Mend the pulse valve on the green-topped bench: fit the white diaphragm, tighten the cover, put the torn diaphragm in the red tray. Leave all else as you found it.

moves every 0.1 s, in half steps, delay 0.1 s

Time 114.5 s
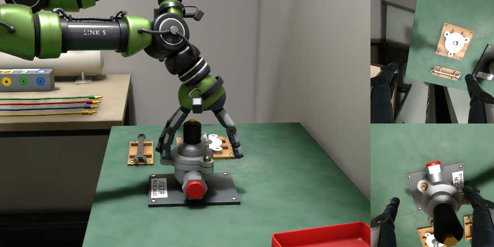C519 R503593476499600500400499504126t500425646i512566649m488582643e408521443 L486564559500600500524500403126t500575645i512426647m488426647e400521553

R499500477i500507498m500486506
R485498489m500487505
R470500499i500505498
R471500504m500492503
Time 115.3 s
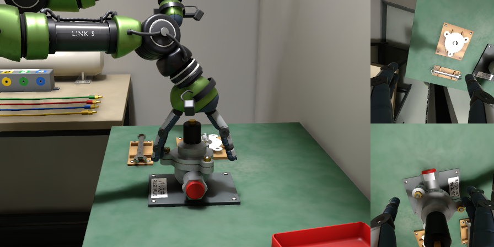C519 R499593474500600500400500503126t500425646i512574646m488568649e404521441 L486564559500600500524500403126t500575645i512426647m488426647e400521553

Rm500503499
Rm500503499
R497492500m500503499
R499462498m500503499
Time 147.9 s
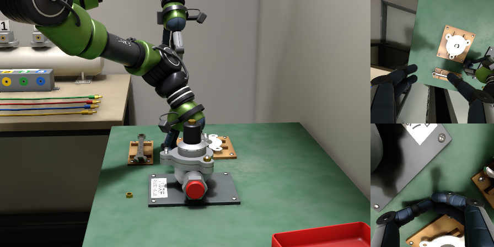C519 R495616512500600500417500555000t500492628i512507631m488509631e431517466 L488566561500600500524500403058t500538645i512463646m488463646e401521554

Rt500498500i500502500m500502500
Rt500496500i500504500m500504500
Rt500495500i500505500m500505500
Rt500491501i500509500m500508500
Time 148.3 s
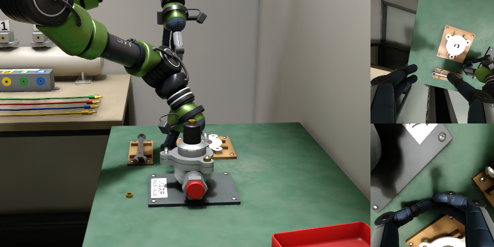C519 R496616512500600500417500555005t500489628i512510631m488512631e431517466 L488566561500600500524500403058t500538645i512463646m488463646e401521554

hold
hold
Rt500497501
hold
hold
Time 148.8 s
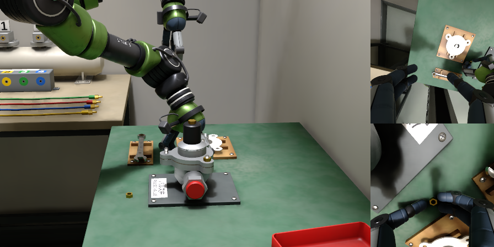C519 R496616512500600500417500555020t500481629i512518631m488518631e431517466 L488566561500600500524500403058t500538645i512463646m488463646e401521554

R499492498t500492501i500508500m500508500
R499482498t500483504i500517503m500516503
R499466498t500477514i500524514m500524514
R499452498t500477514i500523514m500523514
R497436497t500474511i500528511m500528511
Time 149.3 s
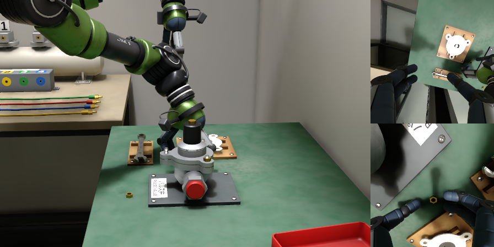C519 R496613512500600500417500555056t500463638i512536639m488536640e429518464 L488566561500600500524500403058t500538645i512463646m488463646e401521554

R497420497t500474505i500523504m500523504
R499394498t500475502i500523502m500523502
R497370500i500515501
R497352497t500490500i500511500m500511500
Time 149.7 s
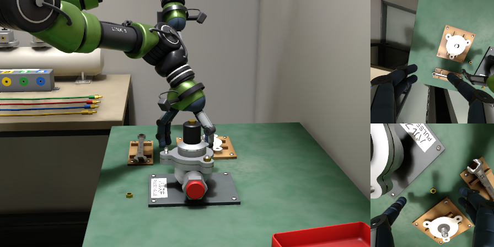C519 R496598512500600500417500555117t500432646i512566647m488566647e425519459 L488566561500600500524500403058t500538645i512463646m488463646e401521554

R496352493500504500500i500506499m500506499
R495386485503522495500
R494426478509544489500i500501500
R495462476518566484500
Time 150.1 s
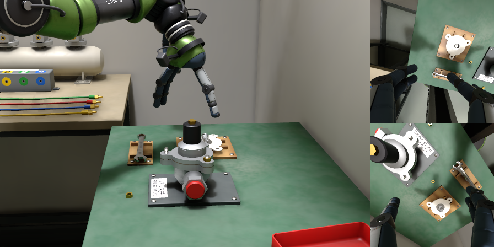C519 R495575511502600502420501561126t500425646i512574646m488574647e422520456 L488566561500600500524500403058t500538645i512463646m488463646e401521554

R495482476524578482500
R495492476528582481500
R495494476531582481500
R495496473535582483500
